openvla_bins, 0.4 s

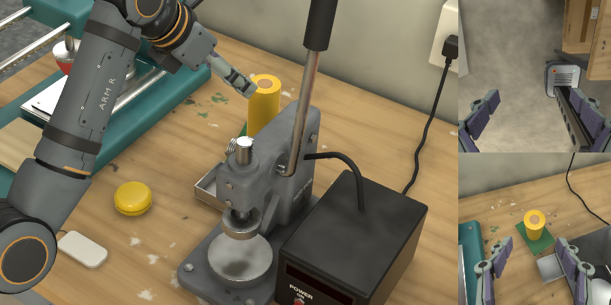R 1 -114 980, 51 31 80, 58 56 -59, 72. L -719 -297 1075, -1 74 68, 82 39 -41, 106. Camera 760, 1 -74 -68

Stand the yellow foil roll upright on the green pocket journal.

done
